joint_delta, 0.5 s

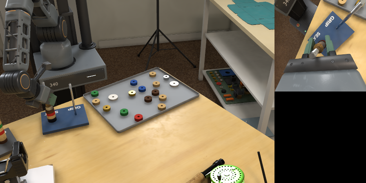R joints 21 36 100 14 82 15, 409 -89 107, -48 44 -76, 68 73 0, 30. Torso joints 412. Base. Camera 1396 -92 729, -79 28 -55, 36 93 -4

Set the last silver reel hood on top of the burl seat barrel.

R488395488506611538506 B500500500
